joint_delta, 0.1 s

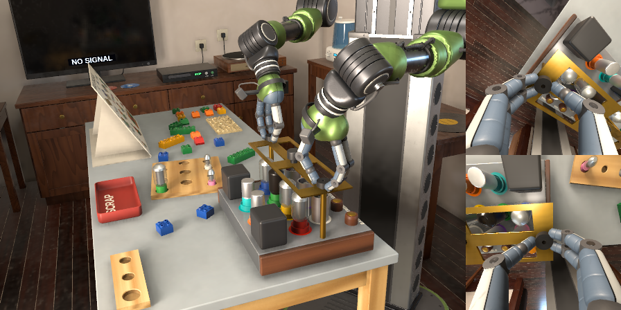R joints -4 -30 120 33 -67 120, 307 -153 180, 0 -1 -100, -55 -83 1, 19, tips 0 -19 145, 12 17 146, -12 17 146. L joints -11 3 92 39 -88 100, 473 79 180, 0 1 -100, -4 -100 -1, 18, tips 0 19 144, 12 -17 146, -12 -15 146. Torso joints 824. Base. Camera 1205 448 570, -72 -58 -38, -61 79 -6

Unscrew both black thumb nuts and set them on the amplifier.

R538565460569229180485t500516494i500489496m500490496 L471441565385725840485t500488496i500512496m500511496
